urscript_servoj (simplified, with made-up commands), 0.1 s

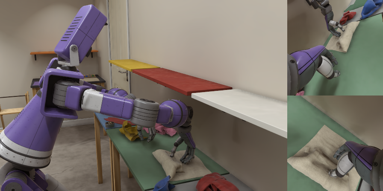R joints 106 38 -94 77 82 -71 40, 548 -181 36, -53 4 -85, 85 3 -53, 46, tips 15 17 124, 21 77 126, 4 77 125, -13 78 121. L joints 85 45 -76 117 48 -58 29, 468 49 53, 0 0 -100, -71 71 0, 22, tips 15 -29 124, 21 -65 125, 4 -65 125, -12 -66 122. Torso joints 400. Base. Camera 17 -1287 605, 31 93 -22, 95 -32 -2
right: servoj([1.8570, 0.6651, -1.6364, 1.3364, 1.4313, -1.2443, 0.6935])
right: rq_move(134)
right: set_thumb([0.015, 0.017, 0.124])
right: set_index([0.021, 0.077, 0.126])
right: set_middle([0.004, 0.077, 0.125])
right: set_ring([-0.013, 0.078, 0.121])
left: servoj([1.4884, 0.7833, -1.3302, 2.0391, 0.8357, -1.0064, 0.5020])
left: rq_move(197)
left: set_thumb([0.015, -0.029, 0.124])
left: set_index([0.021, -0.065, 0.125])
left: set_middle([0.004, -0.065, 0.125])
left: set_ring([-0.012, -0.066, 0.122])
set_torso([0.400])
set_base([0.000, 0.000, 0.0000])

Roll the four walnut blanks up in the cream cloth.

right: servoj([1.8585, 0.6653, -1.6382, 1.3404, 1.4246, -1.2441, 0.6987])
right: rq_move(131)
right: set_thumb([0.015, 0.016, 0.124])
right: set_index([0.021, 0.078, 0.126])
right: set_middle([0.004, 0.079, 0.125])
right: set_ring([-0.013, 0.079, 0.121])
left: set_thumb([0.015, -0.028, 0.124])
left: set_index([0.021, -0.066, 0.125])
set_base([0.000, 0.000, -0.0001])
